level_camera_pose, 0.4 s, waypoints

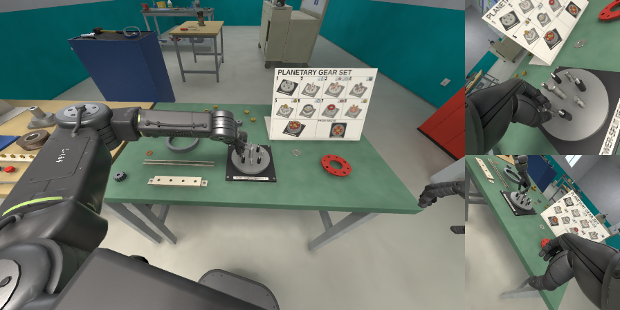R 409 303 118, 0 100 0, -34 0 94, 40, tips 13 13 105, 18 66 105, 3 65 105, -10 66 102, -23 68 92. L 28 427 413, 1 100 0, -46 0 -89, 4, tips 12 -30 105, 21 -47 106, 6 -46 106, -8 -35 51, -18 -34 46. Base. Head 16 47. Camera 494, 0 74 68, 100 0 0
R602576280500600500466500594040t500500500i500500500m500500500r500500500l500500500 L507607353501600500454500411004t500500500i500500500m500500500r500500500l500500500 B500500500 E500500

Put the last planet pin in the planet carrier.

R602576280501600501466500594040t500499500 L507607353500600500453500412011t500504500i500494500m500494500
